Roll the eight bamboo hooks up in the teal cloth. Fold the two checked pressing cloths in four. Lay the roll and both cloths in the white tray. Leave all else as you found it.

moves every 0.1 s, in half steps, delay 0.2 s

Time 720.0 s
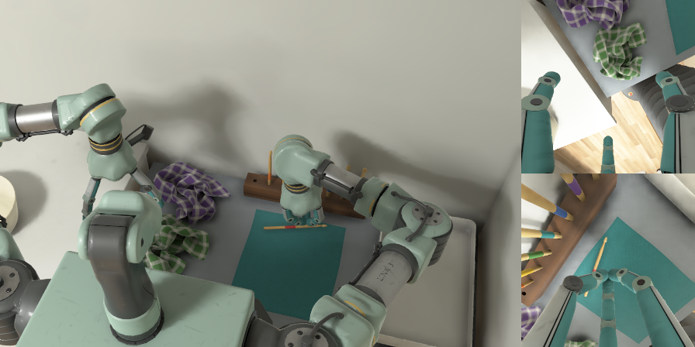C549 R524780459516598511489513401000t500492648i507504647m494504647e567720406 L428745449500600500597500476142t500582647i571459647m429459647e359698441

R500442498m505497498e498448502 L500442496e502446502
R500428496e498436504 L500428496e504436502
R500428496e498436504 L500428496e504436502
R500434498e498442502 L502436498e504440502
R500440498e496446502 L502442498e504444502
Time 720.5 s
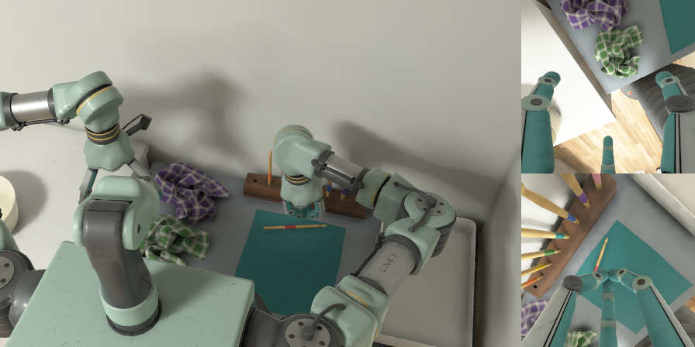C549 R524770459516598511489513401000t500492647i507504647m494504648e568709406 L428735449500600500597500476142t500582647i571459647m429459647e359688441

R500440498e496446502 L502442498e502444502
R500440498e496446502 L500440498e502444502
R500448498e496450500 L500448496e502448502
R500464496e496464500 L500462496e502460502
hold
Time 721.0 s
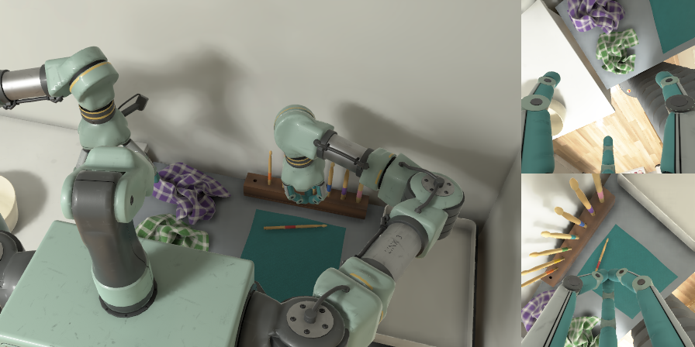C549 R524757460516598511489513401000t500492647i507504647m495503648e568697406 L428722449500600500597500476142t500582647i571459647m429459647e359676441

hold
hold
hold
hold
hold
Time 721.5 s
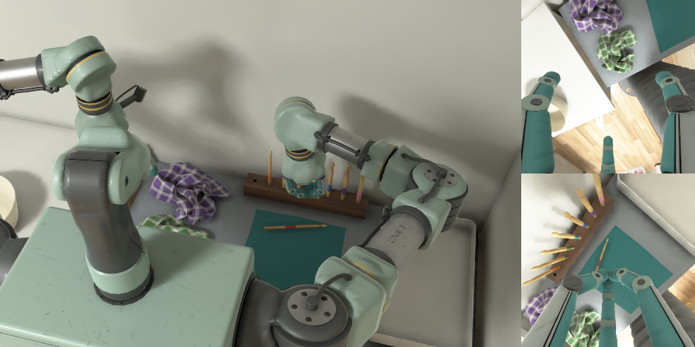C549 R524755460516598511489513401000t500492647i507504647m495503648e567695406 L428720449500600500597500476142t500582647i571459647m429459647e359673441

R504492498502516504500
R508488498506530506500m504497497
R512486499508542508500t500502499i497499498m502498498
R514486499508546510500t500499499i500500499m499500499
R514486499508548510500t500497499i503502499m496502499
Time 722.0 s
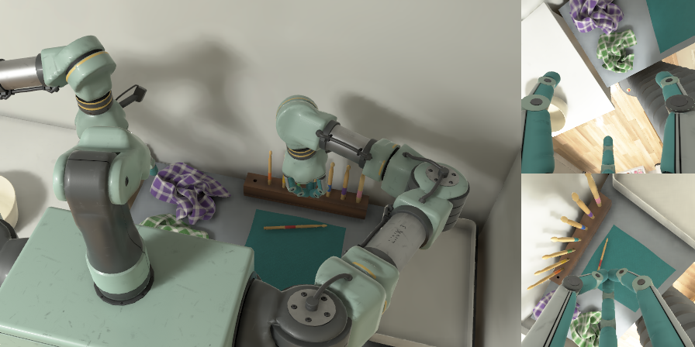C549 R525754460515598511473515405000t500492647i507504647m494503647e568694405 L428720449500600500597500476142t500582647i571459647m429459647e359673441

R514486499508548510500i502502499
R514486501508548510500t500498500i502502500m497502500
R514488501508548510500t500498500i502501500m497502500
R516488501508548510500
R516488501508548510500t500498500i502501500m498501500
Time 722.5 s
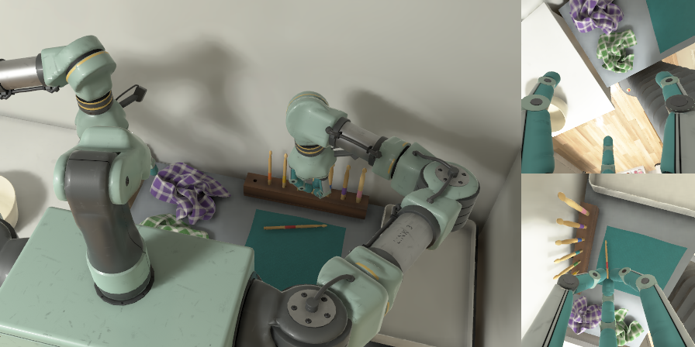C549 R528752460511599512441516421008t500488646i510506646m490506646e571691404 L428720449500600500597500476142t500582647i571459647m429459647e359673441

R514488501508548510500t500498500
R514490501508548510500t500497500i502502500m498501500
R514490501508548510500t500498500
R516490503508548510500t500498500i502501500m498501500
R514490503508548510500
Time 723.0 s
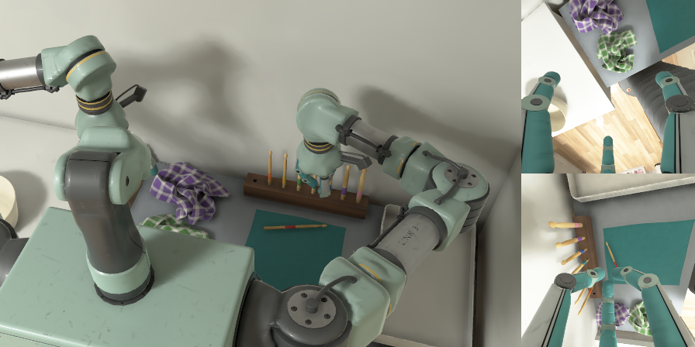C549 R531750461509599514417515446014t500485646i512508646m487507646e574690401 L428720449500600500597500476142t500582647i571459647m429459647e359673441

R514492503508548510500t500498500i502501500m498501500
R516494503508548510500 L500498498
R516494503508548510500t500498500i502501500m498501500
R516494503508548510500
R514494503508548510500t500498500i502501500m498501500
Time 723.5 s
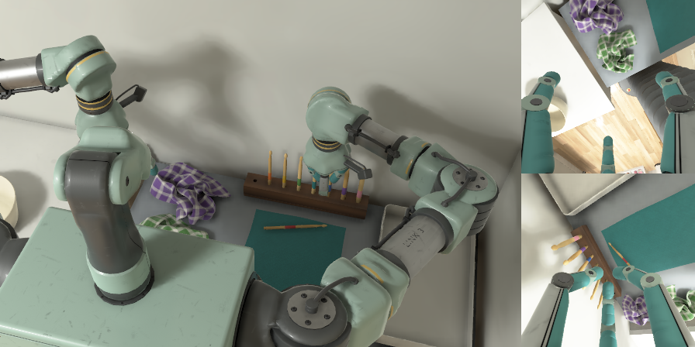C549 R534749462506599516404510475018t500483646i515509646m485508646e577688399 L428720449500600500597500476142t500582647i571459647m429459647e359673441

R514494503508548510500
R516494503508548510500t500498500i502501500m498501500
R516496505508548510500
R516496505508548510500
R516496505507546512500
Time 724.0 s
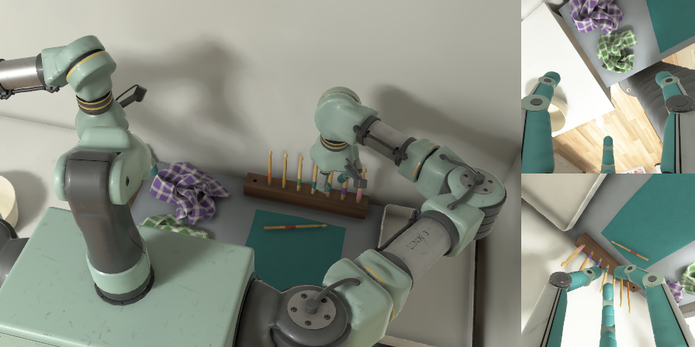C549 R537749463505598519401503513024t500480646i517510646m483510646e579688397 L428720449500600500597500476142t500582647i571459647m429459647e359673441

R516496503509544512500
R518498503511542515500
R516498505511542515500
R516500505511542515500
R516498507511542515500
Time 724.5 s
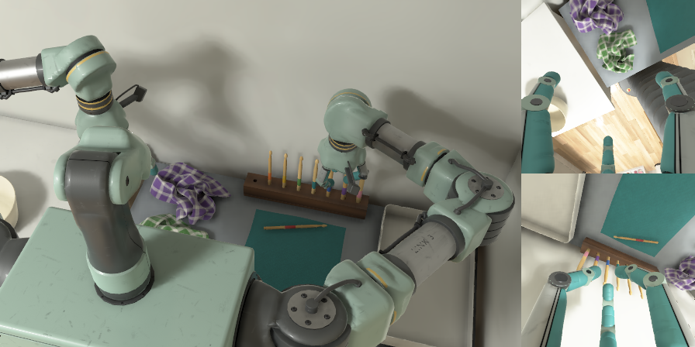C549 R541749465503597525410491543025t500480646i517510646m483510646e581688394 L428720449500600500597500476142t500582647i571459647m429459647e359673441

R518500507511542515500
R516500507511544515500
R518500507511544515500
R518500507511544515500
R518500509511542515500
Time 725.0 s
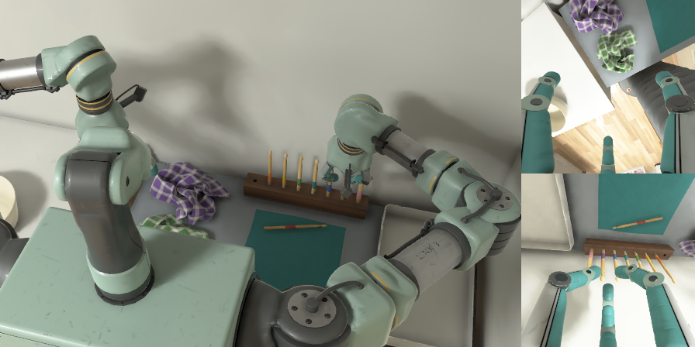C549 R544749467501595531426480565025t500480646i517510646m483510646e584690391 L428720449500600500597500476142t500582647i571459647m429459647e359673441

R516502509511542515500
R518502511511542515500
R518502511511542515500
R518504511509542514500
R518504509509542514500
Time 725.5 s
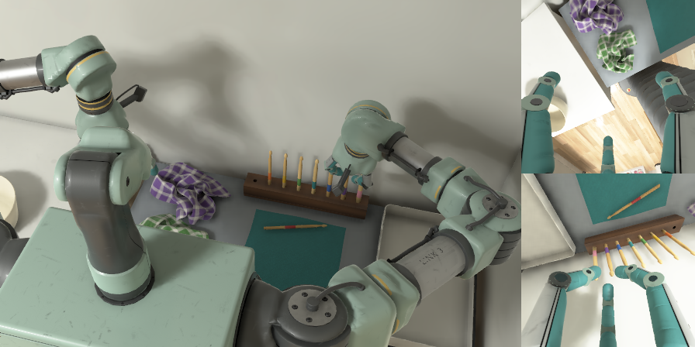C549 R548750470502592539454467583025t500480646i517510646m483510646e585692388 L428720449500600500597500476142t500582647i571459647m429459647e359673441

R518504511511542513500
R518504511511544513500
R517504513511544515500
R519504513511542515500
R519504513511542515500
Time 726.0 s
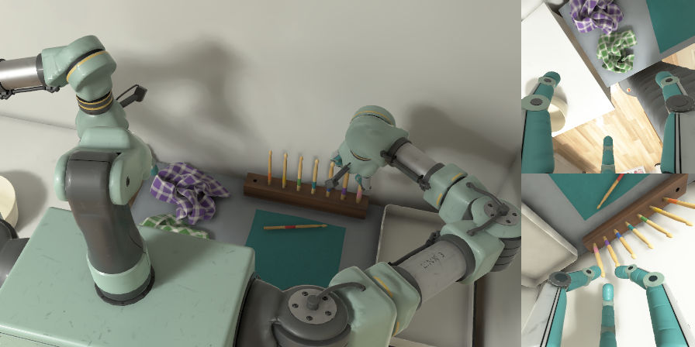C549 R552752473506590544485457589025t500480646i517510646m483510646e586694387 L428720449500600500597500476142t500582647i571459647m429459647e359673441

R519506513511542515500
R519508513511542515500
R515508513511540513500
R512504509508530508500
hold
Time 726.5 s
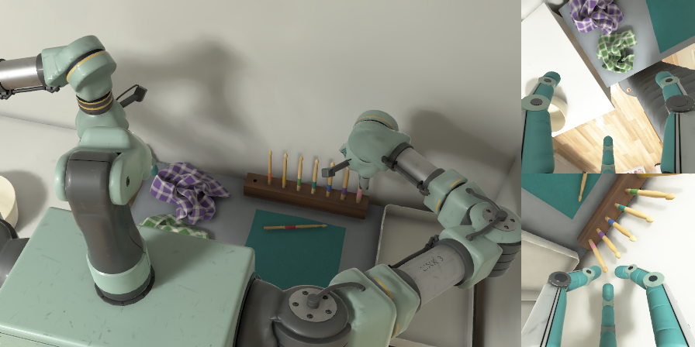C549 R556753476511587548516451585025t500480646i517510646m483510646e585697386 L428720449500600500597500476142t500582647i571459647m429459647e359673441

hold
hold
hold
R500506498
R500516498
R500524498
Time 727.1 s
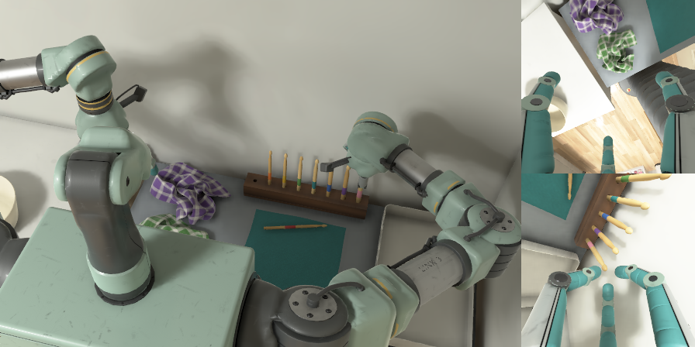C549 R556754476512587548520450584025t500480646i517510646m483510646e585697387 L428720449500600500597500476142t500582647i571459647m429459647e359673441

R500526496
R500524496
R500524496
R500522498
R500520498
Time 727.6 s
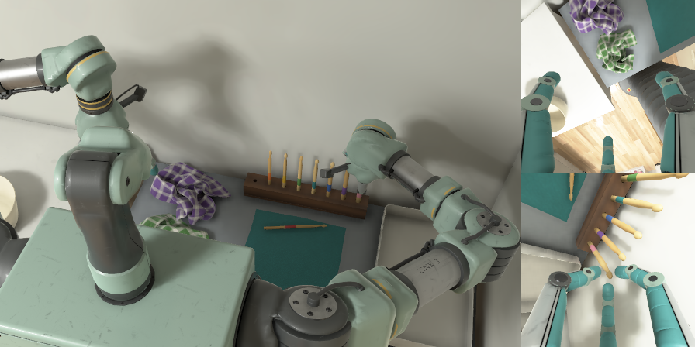C549 R557759476512587548520450584025t500480646i517510646m483510646e584700386 L428720449500600500597500476142t500582647i571459647m429459647e359673441

R500518498
R500518498
R498516500
R498514500
R500510500
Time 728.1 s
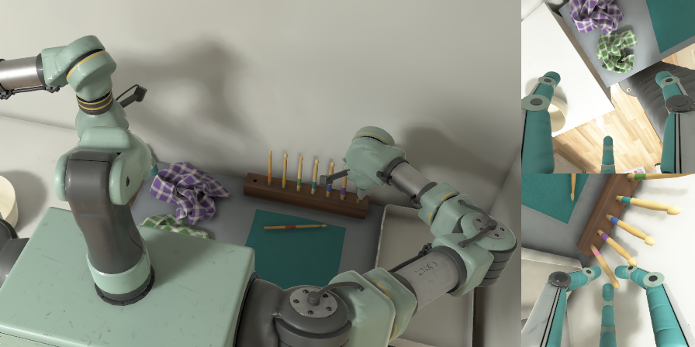C549 R557764476512587548520450584025t500480646i517510646m483510646e583703386 L428720449500600500597500476142t500582647i571459647m429459647e359673441

R500508500
hold
hold
hold
Rt500504500i498498500m503498500
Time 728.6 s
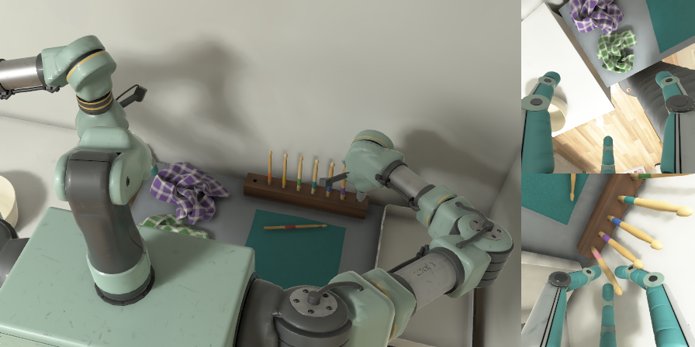C549 R557766477512587549520450584024t500480646i517510646m483510646e583704386 L428720449500600500597500476142t500582647i571459647m429459647e359673441

Ri497498500m504498500
Rt500504500m504498500
Rt500504500i497498500m504498500
Rt500504500i497498500m504498500
Rt500504500i496498500m504498500
Rt500504500i496498500m504497500
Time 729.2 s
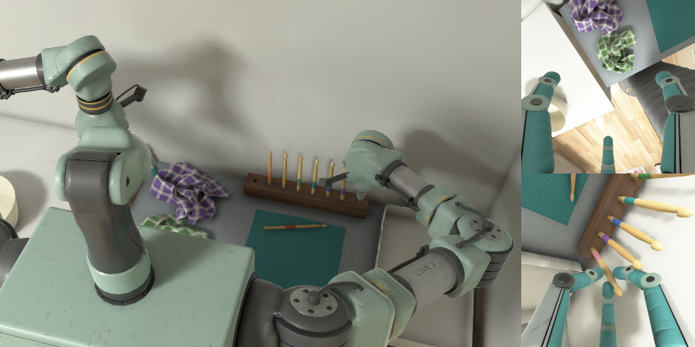C549 R557766477512587548520450584015t500485646i514508646m487507647e583704386 L428720449500600500597500476142t500582647i571459647m429459647e359673441

Rt500504500i501500500m500500499
Rt500505500m500500499
Rt500502498i495497497m506497497
Rt500504497i489494495m511494495
Rt500504497
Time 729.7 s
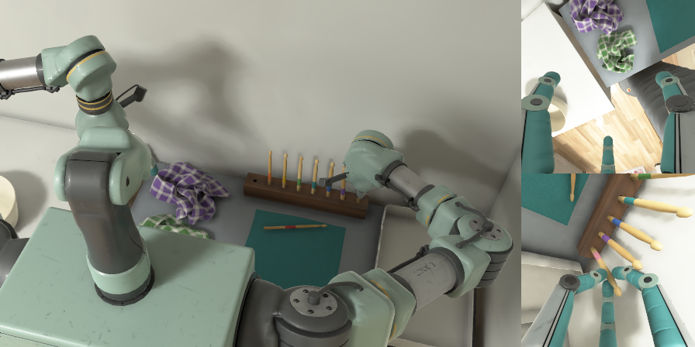C549 R557766477512587548520450584009t500492646i514507647m489506646e583704386 L428720449500600500597500476142t500582647i571459647m429459647e359673441

Ri491497496m509496496
Ri491497496m509497496
hold
Rt500503499
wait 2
R500484498
R500470498
R500458498
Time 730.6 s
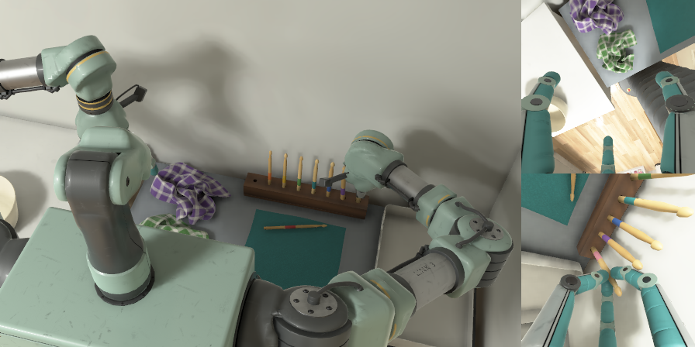C549 R557766477512587548520450584006t500492645i512505646m490504646e583704386 L428720449500600500597500476142t500582647i571459647m429459647e359673441

R498454498
R498456498
R498460498
R500466498
R500470498
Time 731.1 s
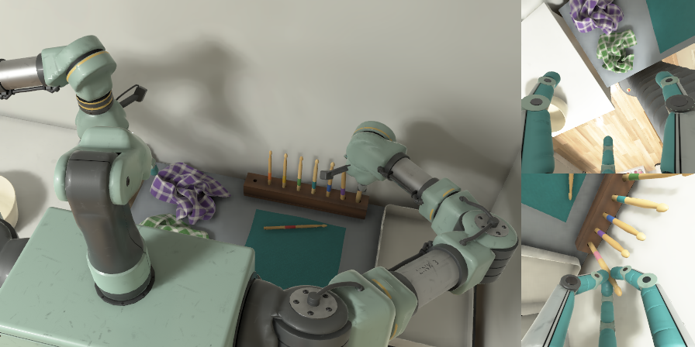C549 R557759477512587549520450584006t500492645i512505646m490504646e584700387 L428720449500600500597500476142t500582647i571459647m429459647e359673441

R500478496t500502499i490497496m510497495
R498482496500502502500
R496488496496508510500
R494492494491516518500
R486496489487522523500
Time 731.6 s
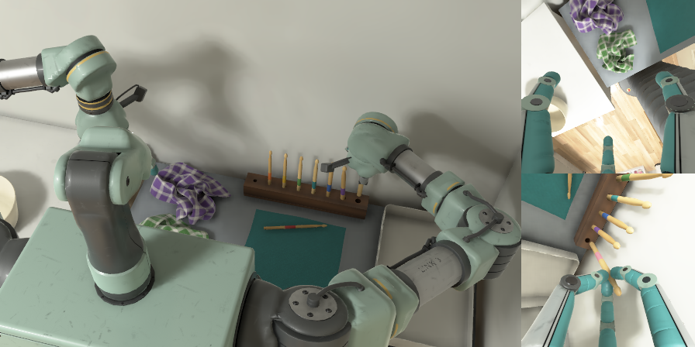C549 R557754477511587548522451584006t500492645i512505647m490504646e585698387 L428720449500600500597500476142t500582647i571459647m429459647e359673441

R481498485485524525500i490497495
R473498481483526527500
R469498477483526527500
R463498474485526527500
R461498470485526525500
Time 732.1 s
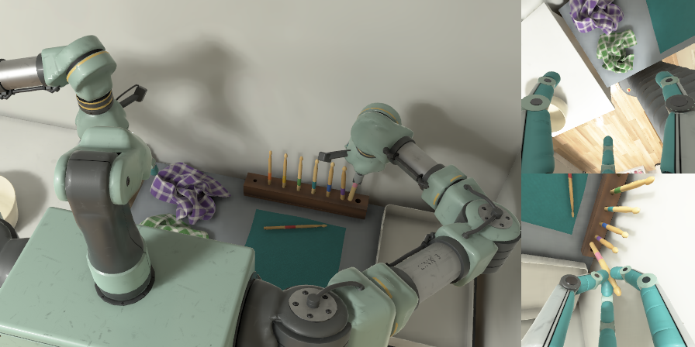C549 R553754474502593537544466583006t500492645i512505647m490504646e584696389 L428720449500600500597500476142t500582647i571459647m429459647e359673441

R457498470485526527500
R459500468483526527500
R459500470483526527500
R461502470483526527500
R465502474485526527500m511497495
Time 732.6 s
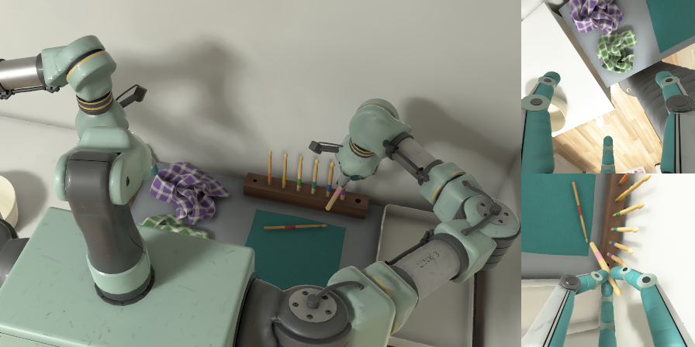C549 R544754468490596527563485576006t500492645i512505647m490504646e583696389 L428720449500600500597500476142t500582647i571459647m429459647e359673441

R471502477485526527500
R475502479483526529500t500501499
R479502481483528529500
R479504483483530531500
R481506485483530531500
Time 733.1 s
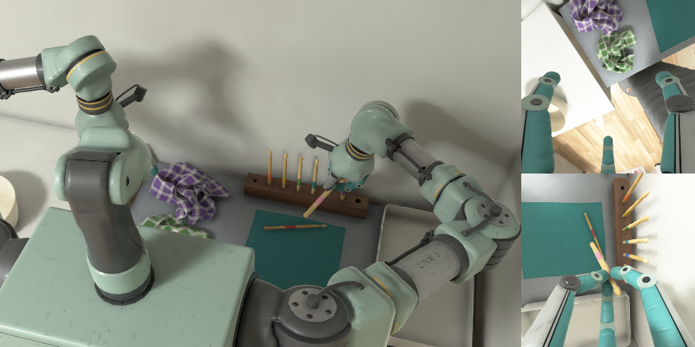C549 R538755464477595520576505565006t500492645i512505647m490504646e584696389 L428720449500600500597500476142t500582647i571459647m429459647e359673441

R481510485483530531500
R483512485481530531500
R483512483481530531500
R485512485483530531500
R485516485483530531500
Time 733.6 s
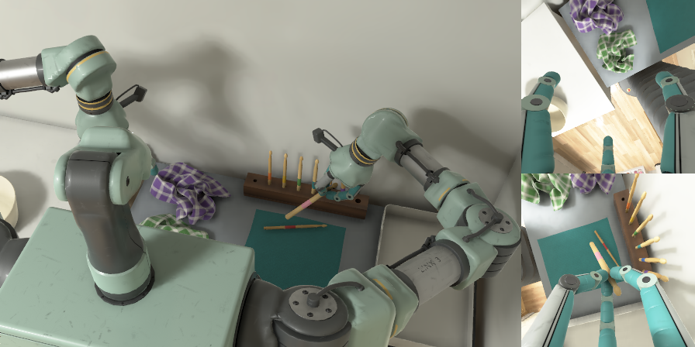C549 R533758460458590514584533542006t500491645i512505647m490504646e584699387 L428720449500600500597500476142t500582647i571459647m429459647e359673441

R485518485483530531500
R485520485482530533500
R485520487482530533500
R487522487483530531500
R486522489481530531500
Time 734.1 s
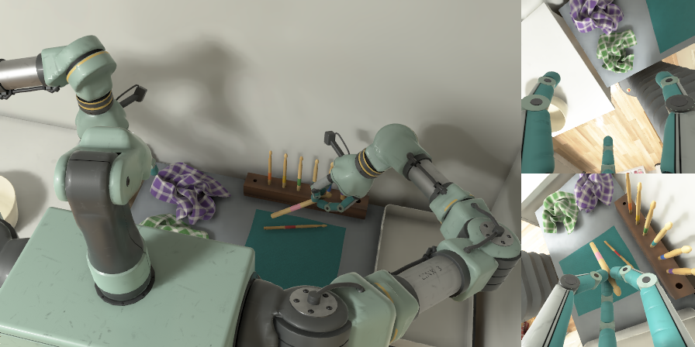C549 R530761458443581513582554521006t500491645i512505647m490504646e585705383 L428720449500600500597500476142t500582647i571459647m429459647e359673441

R488524489481530531500
R488524489481530531500
R490526490483530531500
R492524490483528529500
R494516492489520522500m511497494
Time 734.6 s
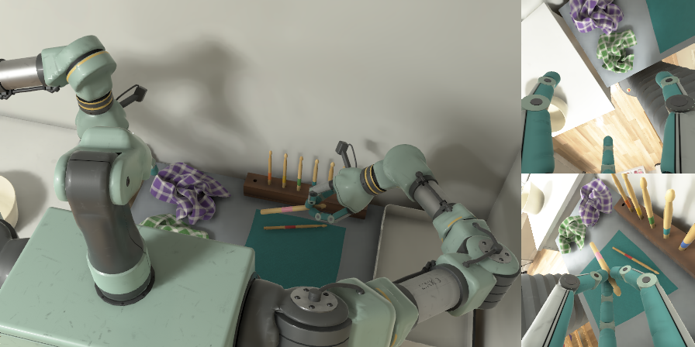C549 R527766456430569517569572496006t500491645i512505647m490504646e585711378 L428720449500600500597500476142t500582647i571459647m429459647e359673441

R496508496493512512500i490497495
hold
hold
hold
hold
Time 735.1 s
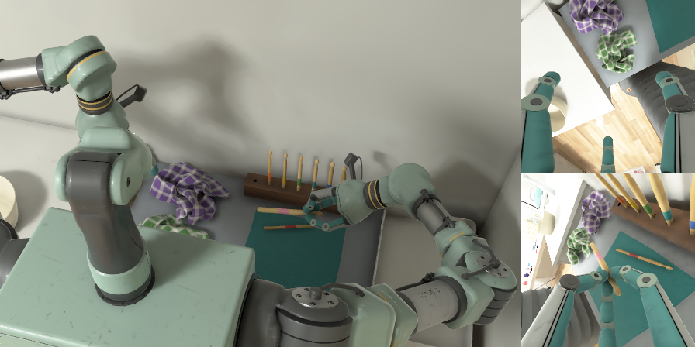C549 R526769456424562521559579484006t500491645i513505646m490504646e584714376 L428720449500600500597500476142t500582647i571459647m429459647e359673441

hold
hold
R498496498
R496496498
hold
hold
Ri489497495
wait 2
